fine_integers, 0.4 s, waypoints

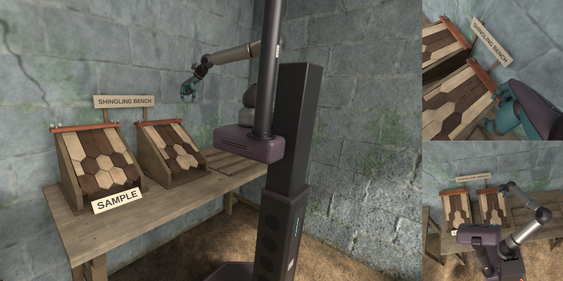R 563 -52 1203, 0 0 -100, 94 34 0, 30, tips 15 16 124, 15 77 125, 6 43 74, -10 40 66, -22 39 59. Base. Camera -386 706 1264, 68 -69 -25, -71 -71 4
56331,-5198,120300,-18058,-25655,1,2959,1522,1587,12411,1506,7747,12550,625,4345,7446,-979,3989,6635,-2164,3887,5911,0,0,0

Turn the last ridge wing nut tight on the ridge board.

done
